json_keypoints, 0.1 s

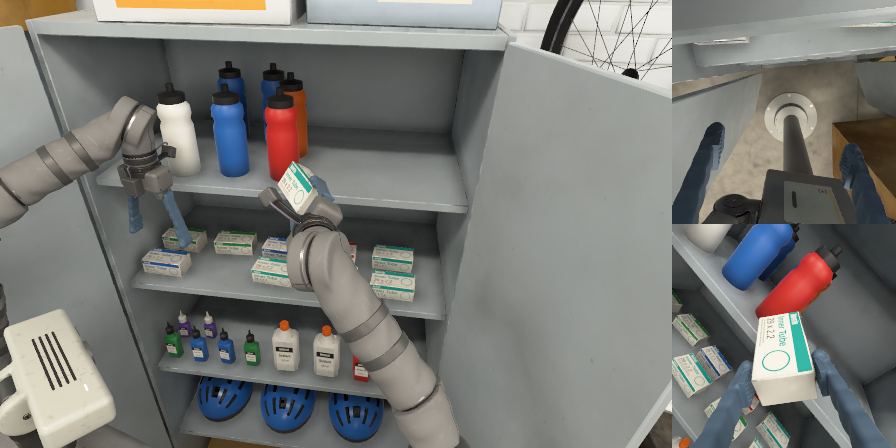R 492 -188 375, 85 50 -16, 41 -43 81, 59. L 424 143 248, 0 0 -100, 0 -100 0, 124. Camera -138 -512 772, 78 33 -54, 39 -92 1
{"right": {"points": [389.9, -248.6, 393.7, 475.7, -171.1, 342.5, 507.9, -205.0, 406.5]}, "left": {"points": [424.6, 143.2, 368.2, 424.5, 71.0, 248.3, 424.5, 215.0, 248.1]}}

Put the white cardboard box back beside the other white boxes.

{"right": {"points": [370.2, -222.3, 371.5, 442.2, -136.7, 313.9, 483.8, -168.0, 369.2]}, "left": {"points": [424.5, 143.0, 368.2, 424.5, 70.9, 248.2, 424.6, 214.9, 248.2]}}
